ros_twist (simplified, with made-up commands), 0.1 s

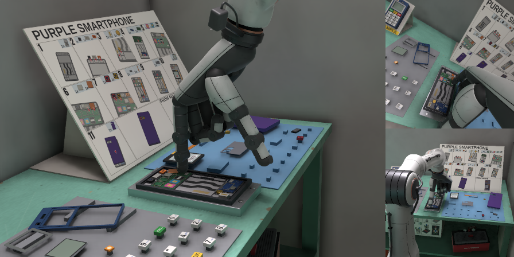R 590 21 821, -26 9 -96, 95 -13 -27, 100, tips 21 -16 175, 22 149 176, 9 62 106, -14 57 94, -30 55 85. Base. Camera 281 654 1098, 47 -83 -30, -88 -47 -5

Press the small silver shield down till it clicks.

twist: {linear: {x: 0.007, y: 0.012, z: 0.002}, angular: {x: 0.00, y: 0.00, z: 0.00}}
gripper: {position: 0.100}
thumb: {thumb_x: 0.000, thumb_y: 0.000, thumb_z: 0.000}
index: {index_x: 0.000, index_y: 0.000, index_z: 0.000}
middle: {middle_x: 0.000, middle_y: 0.000, middle_z: 0.000}
ring: {ring_x: 0.000, ring_y: 0.000, ring_z: 0.000}
little: {little_x: 0.000, little_y: 0.000, little_z: 0.000}
cmd_vel: {linear: {x: 0.000, y: 0.000}, angular: {z: 0.00}}
